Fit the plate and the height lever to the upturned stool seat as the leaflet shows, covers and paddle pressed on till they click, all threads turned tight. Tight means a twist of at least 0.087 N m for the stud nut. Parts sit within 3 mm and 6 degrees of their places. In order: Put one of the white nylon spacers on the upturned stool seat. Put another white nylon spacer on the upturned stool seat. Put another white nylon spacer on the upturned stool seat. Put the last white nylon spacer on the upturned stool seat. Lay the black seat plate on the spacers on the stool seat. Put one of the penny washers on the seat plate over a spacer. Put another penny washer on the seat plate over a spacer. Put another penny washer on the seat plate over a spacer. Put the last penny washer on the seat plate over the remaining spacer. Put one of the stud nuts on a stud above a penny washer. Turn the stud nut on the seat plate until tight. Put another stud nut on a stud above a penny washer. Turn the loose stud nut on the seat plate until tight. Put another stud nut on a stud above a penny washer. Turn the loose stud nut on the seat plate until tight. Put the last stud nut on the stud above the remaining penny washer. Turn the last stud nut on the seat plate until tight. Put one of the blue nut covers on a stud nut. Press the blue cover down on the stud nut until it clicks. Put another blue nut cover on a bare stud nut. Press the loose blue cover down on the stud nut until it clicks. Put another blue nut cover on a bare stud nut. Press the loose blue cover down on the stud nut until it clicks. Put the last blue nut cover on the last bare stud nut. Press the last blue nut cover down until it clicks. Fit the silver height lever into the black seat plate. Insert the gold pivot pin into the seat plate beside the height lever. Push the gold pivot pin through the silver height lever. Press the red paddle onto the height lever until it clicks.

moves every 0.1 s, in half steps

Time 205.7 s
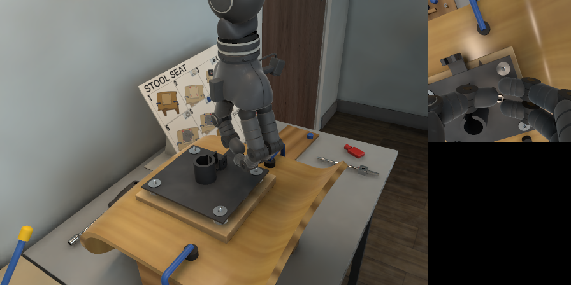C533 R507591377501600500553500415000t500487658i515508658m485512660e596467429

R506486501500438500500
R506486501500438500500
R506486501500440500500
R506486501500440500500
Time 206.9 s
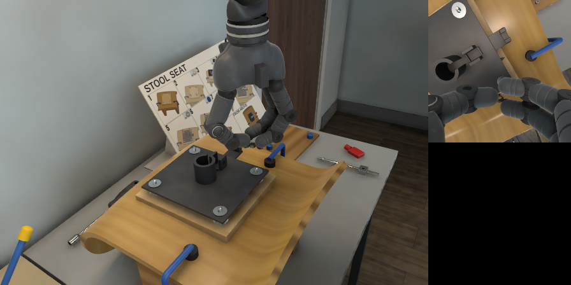C533 R510587380500600500591500542000t500487658i515508658m485512660e604458423

R510506503500438500500
R508506502500438500500
R508506502500438500500e501534531
R506508501499438502500e500542537
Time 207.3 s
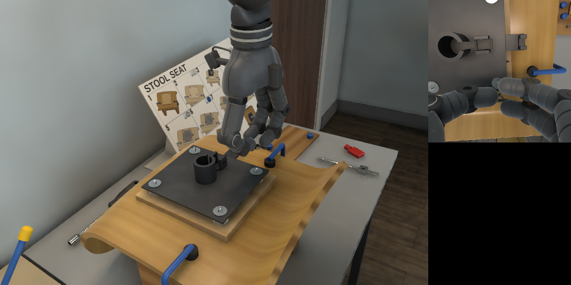C533 R512589381500600500562500579000t500487658i515508658m485512660e604460425

R505510503499440502500e499522518
R508508502500438500500
R508506498501438498500
R505506499500438500500
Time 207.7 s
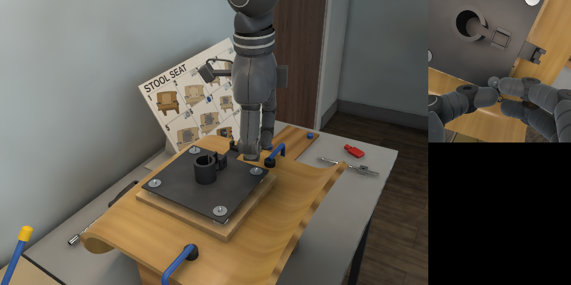C533 R513591382500600500520500598000t500487658i515508658m485512660e604462426

R504508500500438500500
R505508503500440500500
R505508503500440500500
R506508501500438500500
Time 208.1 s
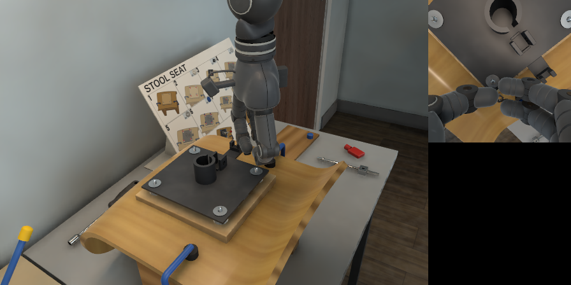C533 R513594383500600500474500597000t500487658i515508658m485512660e604461426

R507512500500446500500
R506518501500462500500
R504516500500480500500
R503506499
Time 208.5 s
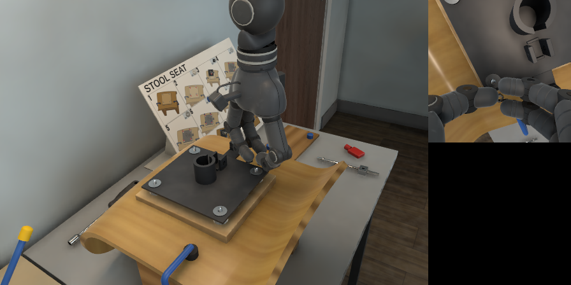C533 R514597383500600500451500587000t500487658i515508658m485512660e603462426

R504498498499498502500
R504496498
R504496498500500500500
hold
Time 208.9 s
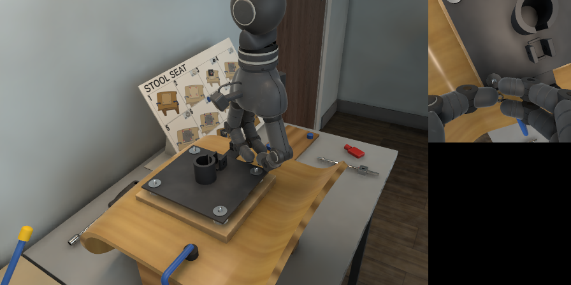C533 R514597383500600500451500587000t500487658i515508658m485512660e603462427

R501498498
R499498495502500501500
R493498484504500505500
R490500478506500506500
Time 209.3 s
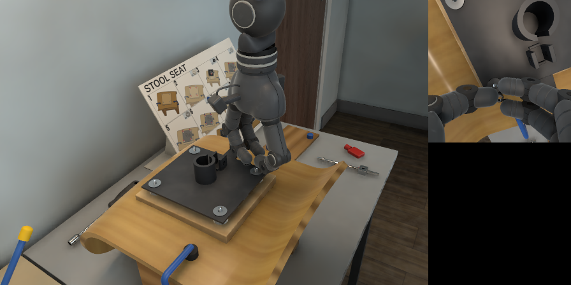C533 R513597382499600501451498587000t500487658i515508658m485512660e601462426

R491500479506500506500
R495500485
hold
R503498499
